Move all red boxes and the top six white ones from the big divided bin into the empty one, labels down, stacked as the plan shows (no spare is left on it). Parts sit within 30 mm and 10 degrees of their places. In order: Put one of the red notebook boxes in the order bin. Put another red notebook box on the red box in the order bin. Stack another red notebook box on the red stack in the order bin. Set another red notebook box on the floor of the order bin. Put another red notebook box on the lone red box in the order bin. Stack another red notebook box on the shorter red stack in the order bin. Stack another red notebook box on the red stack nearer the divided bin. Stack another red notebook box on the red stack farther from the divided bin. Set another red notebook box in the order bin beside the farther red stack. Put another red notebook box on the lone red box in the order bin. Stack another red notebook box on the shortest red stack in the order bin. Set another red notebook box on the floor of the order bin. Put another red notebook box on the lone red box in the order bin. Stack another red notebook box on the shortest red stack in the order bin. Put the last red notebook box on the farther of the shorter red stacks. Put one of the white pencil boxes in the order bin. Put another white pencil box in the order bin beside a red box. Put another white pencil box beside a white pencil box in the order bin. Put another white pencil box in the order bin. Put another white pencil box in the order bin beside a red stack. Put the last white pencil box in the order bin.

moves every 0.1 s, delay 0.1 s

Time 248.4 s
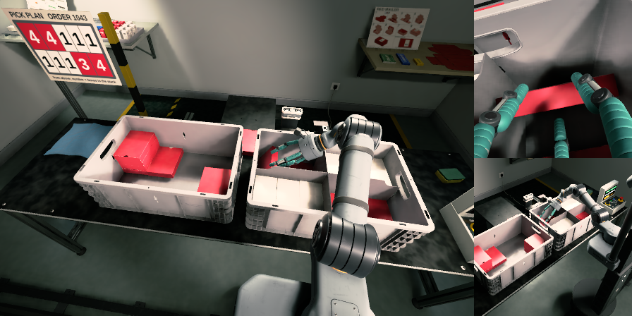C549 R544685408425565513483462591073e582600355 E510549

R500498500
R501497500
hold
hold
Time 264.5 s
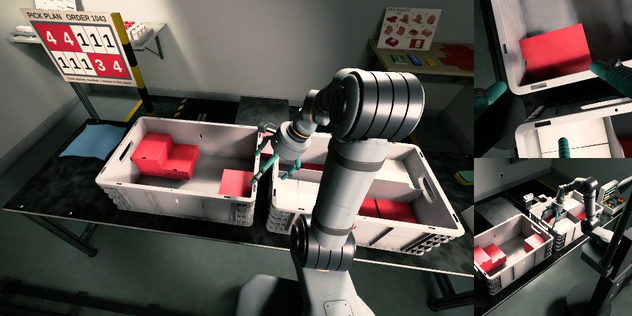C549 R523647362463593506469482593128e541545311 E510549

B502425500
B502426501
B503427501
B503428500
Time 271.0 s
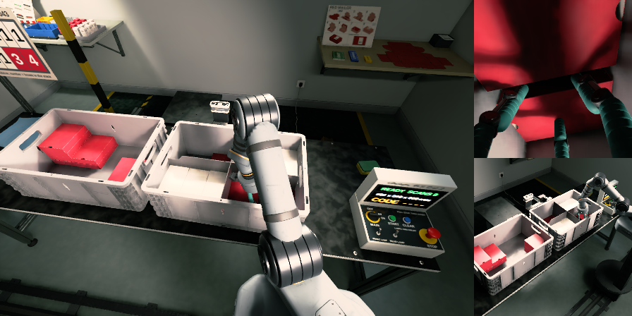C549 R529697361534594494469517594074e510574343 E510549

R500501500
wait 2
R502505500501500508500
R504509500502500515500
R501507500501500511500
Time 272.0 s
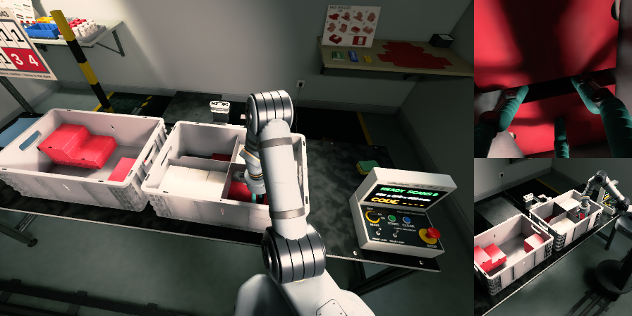C549 R529699362521598496469511594074e517572344 E510549

hold
R496501500
R495501500
R494500500500499502500
R494497500501499506500
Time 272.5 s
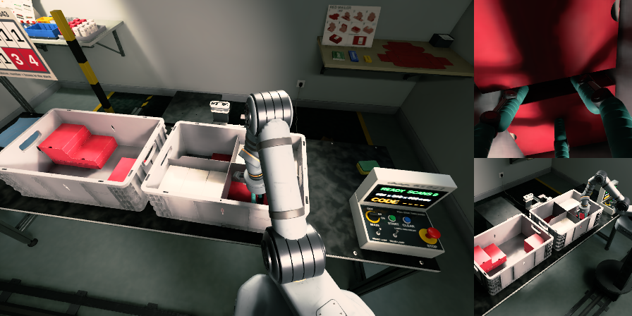C549 R528699362521598496469511594073e517572344 E510549

R494494501502499510500
R495492501502499511500
R496493502502499509500
R496494502502499507500
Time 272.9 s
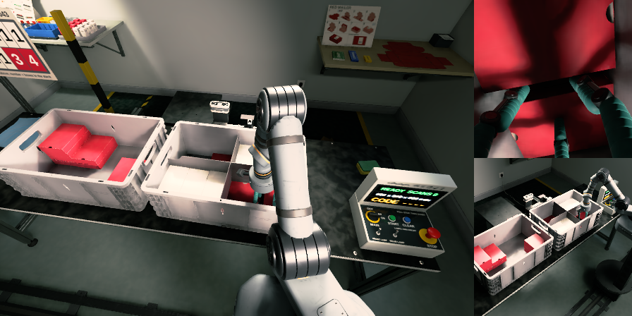C549 R527697361508600498467505594073e522569343 E510549

R496495502501499506500
R496495502501499506500
R497495501501500506500
R497495501501500505500
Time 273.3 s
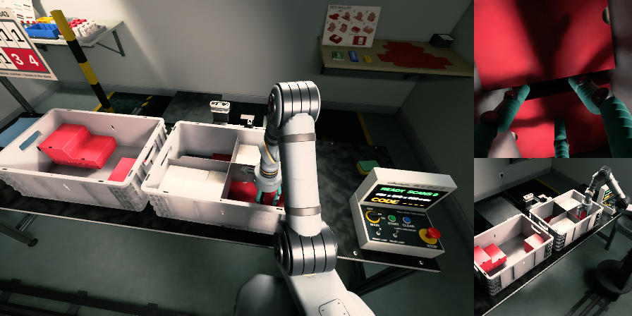C549 R527695362500600499466501594073e528566343 E510549

R497496501501500505500
R497496501501500505500
R497496501501500505500
R497496501501500505500
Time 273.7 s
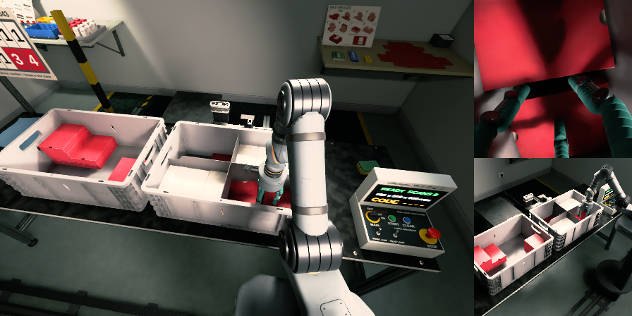C549 R527693362493600501466497594072e533564342 E510549

R496496501501500505500
R496495501500500505500
R495495501500500506500
R495494500501501508500
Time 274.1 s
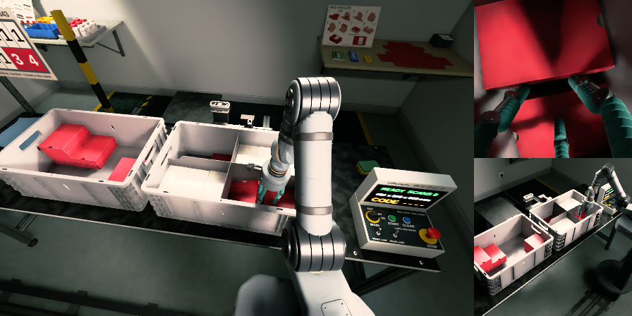C549 R527691362486599502466493594072e537563341 E510549

R494492500501501510500
R490489500502500514500
R486487501502500518500
R482486501503500520500
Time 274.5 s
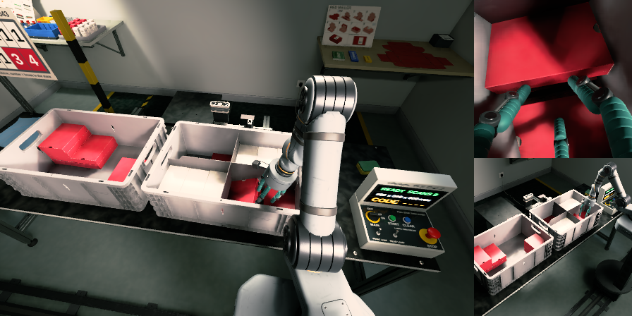C549 R525687362470595505469485594072e544562340 E510549

R480487502503500521500
R477489502503500521500
R474491503503499521500
R472494503503499521500
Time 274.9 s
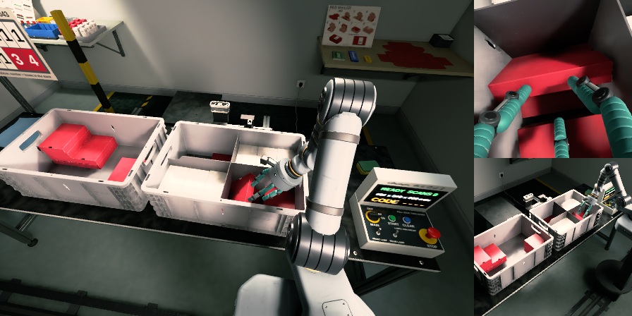C549 R517681364443582510476471593072e554564341 E510549

R473496503503499520500
R483494501502499515500
R493491499501500510500
R499493499500500506500
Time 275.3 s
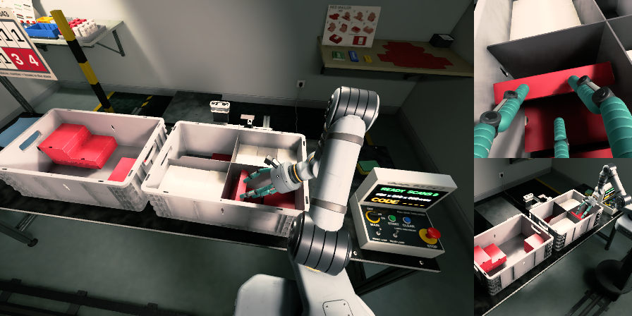C549 R510678365425565514483462591073e562572345 E510549

hold
hold
hold
hold
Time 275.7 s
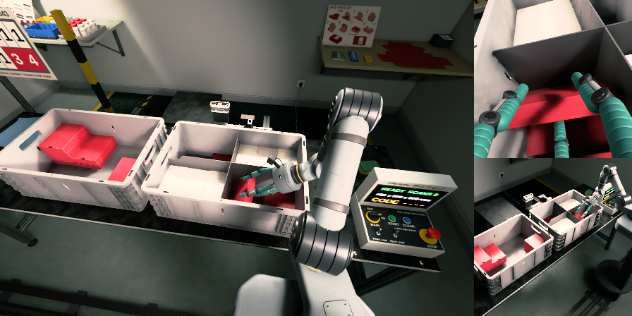C549 R511677365423562513485461591074e564573346 E510549

R500499500
R498503501499500496500
R493509501498500489500
R490515501497500483500
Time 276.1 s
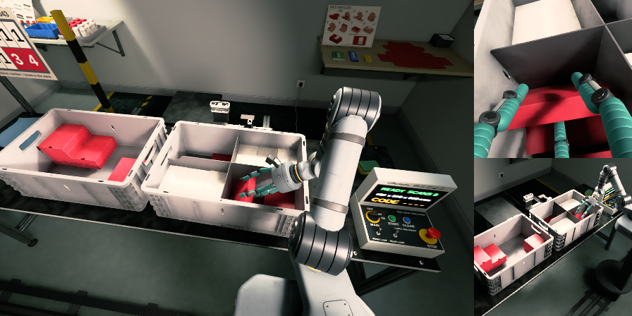C549 R510678365425565513483463591074e563572345 E510549

R491519501497500481500
R495516501498500486500
R499508501500500493500
hold
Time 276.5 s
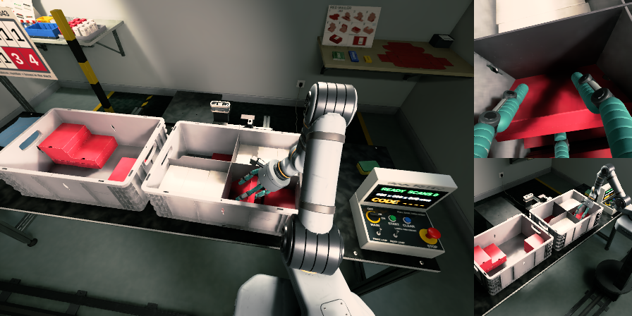C549 R507684365441580510476471593074e549568344 E510549

R500500500
hold
R500500500500500500460
R500500500500500500460
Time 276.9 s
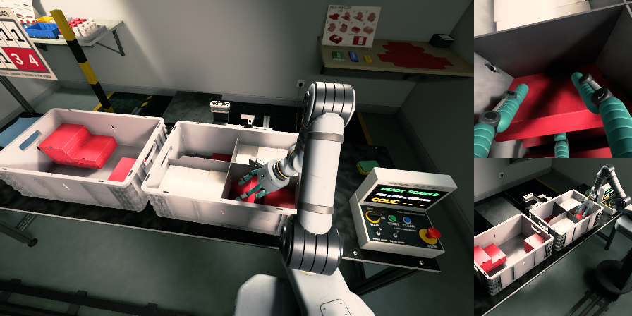C549 R507684365442581510475471592074e548568344 E510549

R500500500500500500460
R500500500500500500460
R500500500500500500460
R500500500500500500460
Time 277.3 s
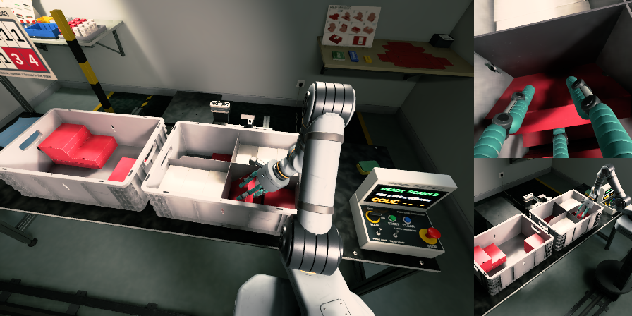C549 R507684365442581510476471592052e548568344 E510549

R500501500500500500463
hold
hold
hold
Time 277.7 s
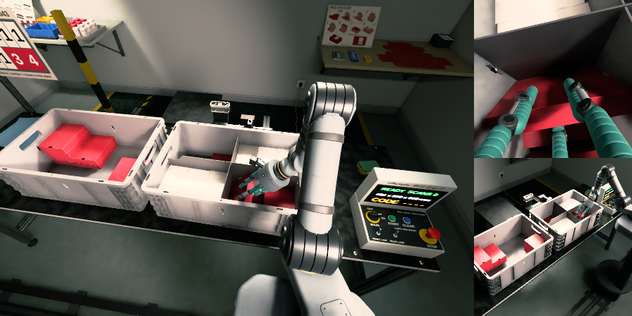C549 R507684365441580511476470592046e548568344 E510549

R502497500
R505488500
R505479500
R505474499
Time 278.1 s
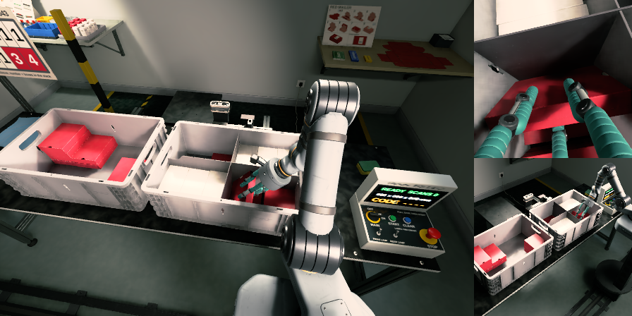C549 R508681365442581510476471592045e548565342 E510549

R504469500500500500500
R502462500
R501455501
R501450501
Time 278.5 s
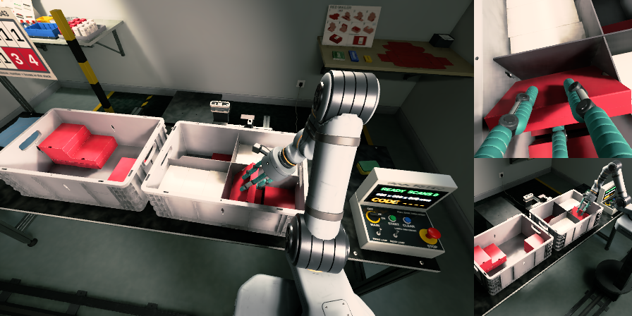C549 R510666365443581510475471593045e548555332 E510549

R502448501
R502448501
R500449504
R498450510
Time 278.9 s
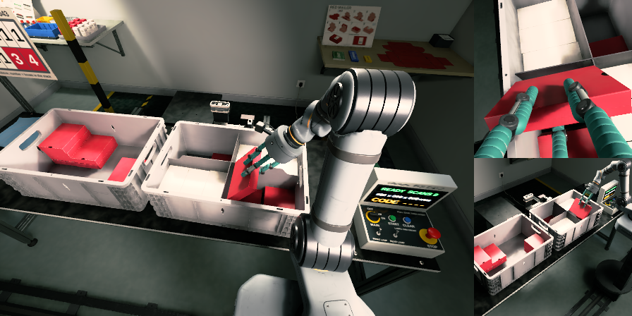C549 R511644365443582510475472593045e547546315 E510549

R494461523
R490478538
R486492549
R485499552
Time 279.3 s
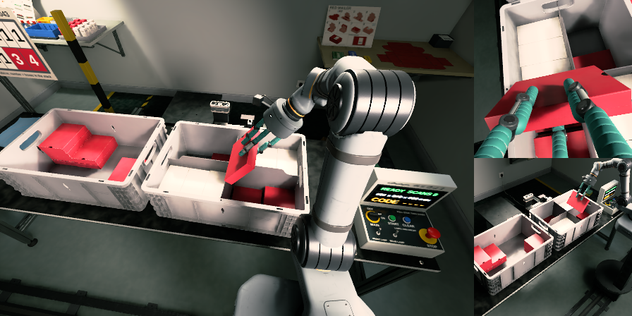C549 R508630376443582508474473593045e546546315 E510549

R485501551502500501500
R485501551
R486501551502500501500
R487501549502500502500
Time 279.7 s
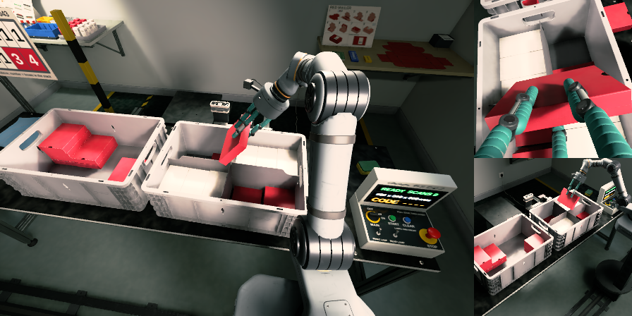C549 R502631398443582507473473592045e544556333 E510549

R489501542502500502500
R491500533
R494499522502500501500
R497499510
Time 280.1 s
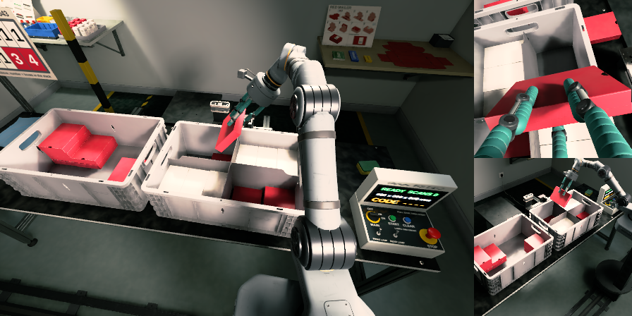C549 R498631414442581507473472592045e543571349 E510549

hold
hold
hold
B500502500
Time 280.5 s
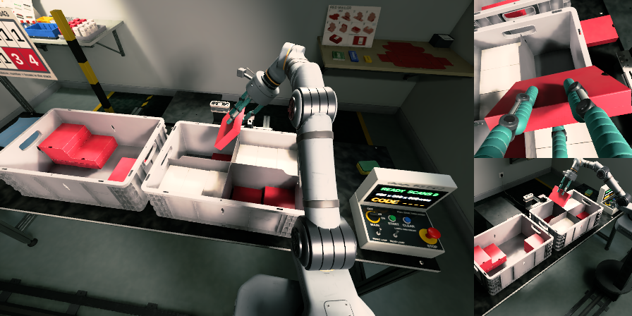C549 R497631415442581508473471592045e542574351 E510549

B500506500
B499512500
B499519500
B500525500
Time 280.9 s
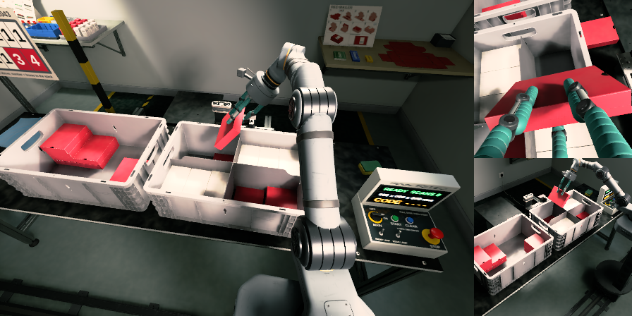C549 R497631415442581508473471592045e543574350 E510549

B499531500
B498537500
B499543500
B499548500
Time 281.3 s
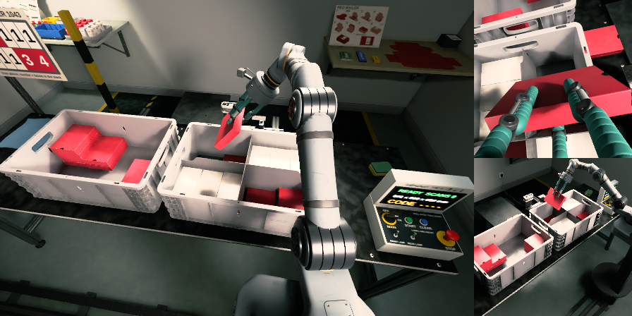C549 R497631415442581508473471592045e544574350 E510549

B498552500
B498557500
B498561500
B498564500
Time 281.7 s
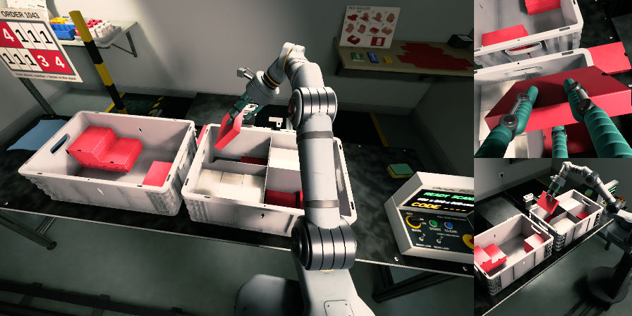C549 R497631415442581508473471592045e545574350 E510549

B498567500
B498569500
B497571500
B497573501
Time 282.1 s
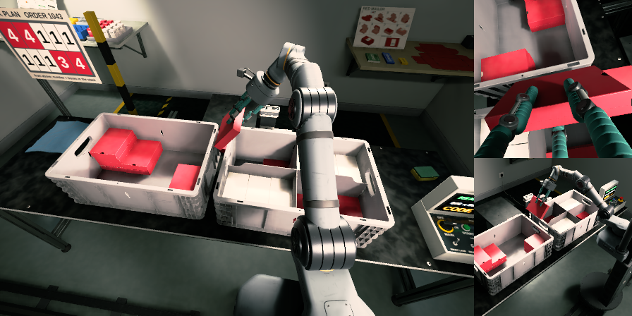C549 R497631415442581508473471592045e546574350 E510549

B498574501
B498574500
B498573500
B498572500
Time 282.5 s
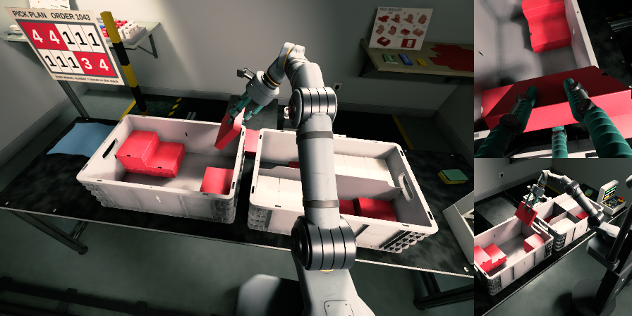C549 R498631415442581508473471592045e546574350 E510549

B497571500
B498569500
B499566500
B498562500
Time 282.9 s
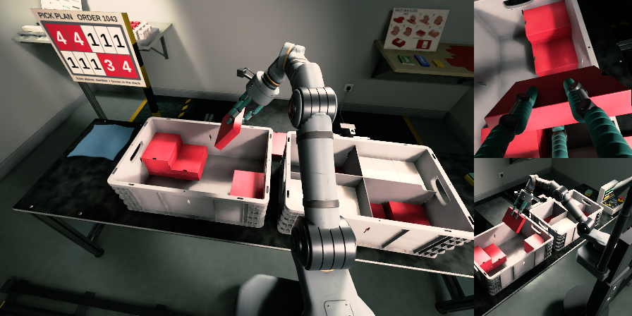C549 R498631415442581509473471592045e546574350 E510549

B497559500
B498555500
B499551500
B499546500
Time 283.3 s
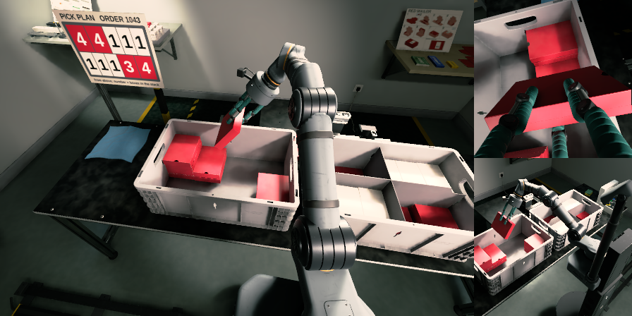C549 R498631416442581509473471592045e546574350 E510549

B499540500
B499534500
B499528500
B499523500
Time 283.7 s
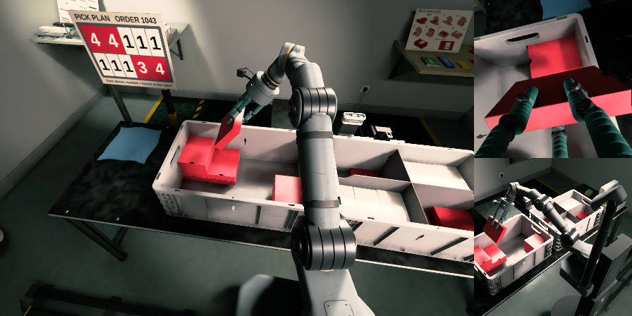C549 R498631415442581508473471592045e544574350 E510549

B499517500
B500510500
hold
hold
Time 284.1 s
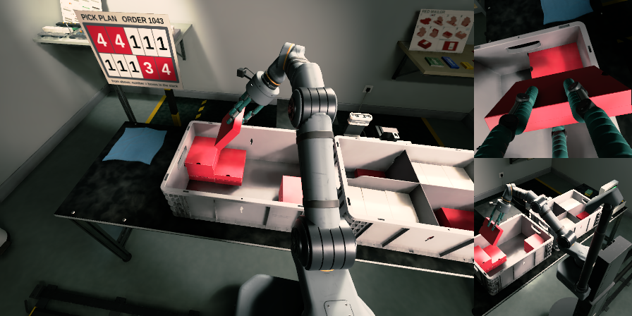C549 R498631415442581508473471592045e543574350 E510549

hold
hold
hold
hold
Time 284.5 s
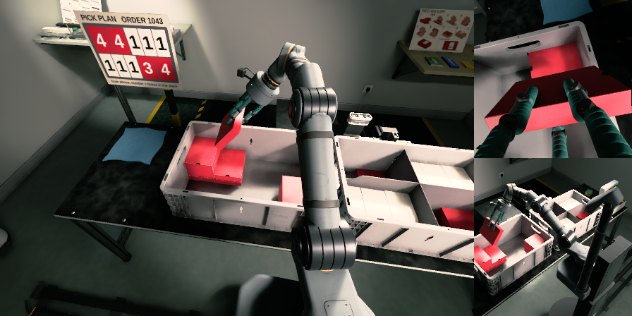C549 R498631415442581508473471592045e543574351 E510549

hold
R499516499
R498533500
R498546502
